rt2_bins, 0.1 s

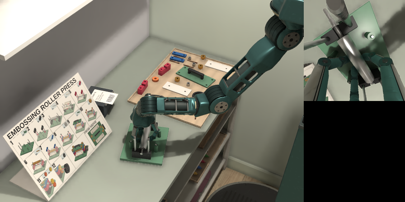R 492 264 46, 1 -1 -100, -76 65 -1, 31, tips 0 -20 150, 27 16 153, -17 10 149. Base. Camera -133 1345 1303, 36 -67 -65, -88 -48 1

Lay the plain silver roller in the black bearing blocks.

0 128 128 128 128 128 128 227 128 125 129 131 130 129 125 130 130 128 128 128
